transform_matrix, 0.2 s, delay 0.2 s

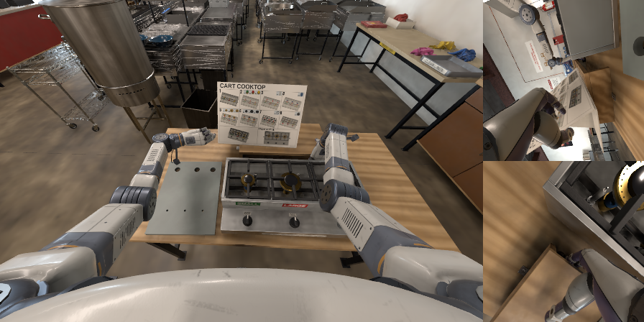R 709 -402 869, 77 -3 -64, -63 2 -77, 96, tips 15 -12 123, 21 103 125, 4 106 126, -12 107 122, -28 104 102. L 730 159 966, 82 -48 -32, 41 88 -25, 18, tips 15 -24 124, 15 -70 125, 7 -43 74, -10 -40 66, -22 -39 60. Base. Head 0 52. Camera 125 0 1524, 62 0 -79, 0 -100 0
right matrix: -0.034 -0.635 0.772 0.709 -0.999 0.022 -0.026 -0.402 0.000 -0.772 -0.635 0.869; gripper: 0.096; thumb: 0.015 -0.012 0.123; index: 0.021 0.103 0.125; middle: 0.004 0.106 0.126; ring: -0.012 0.107 0.122; little: -0.028 0.104 0.102
left matrix: -0.400 0.412 0.819 0.730 -0.074 0.876 -0.477 0.159 -0.913 -0.252 -0.320 0.966; gripper: 0.018; thumb: 0.015 -0.024 0.124; index: 0.015 -0.070 0.125; middle: 0.007 -0.043 0.074; ring: -0.010 -0.040 0.066; little: -0.022 -0.039 0.060
base: 0.000 0.000 0.000
head: 0.001 0.906

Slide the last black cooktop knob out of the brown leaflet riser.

right matrix: -0.034 -0.687 0.726 0.704 -0.999 0.022 -0.025 -0.401 0.001 -0.726 -0.688 0.867; index: 0.021 0.107 0.124; ring: -0.013 0.107 0.122; little: -0.028 0.105 0.102
left matrix: -0.399 0.412 0.819 0.730 -0.077 0.875 -0.477 0.159 -0.914 -0.253 -0.318 0.966; thumb: 0.015 -0.023 0.124; index: 0.015 -0.070 0.126; middle: 0.006 -0.043 0.074; ring: -0.010 -0.040 0.065; little: -0.021 -0.039 0.060
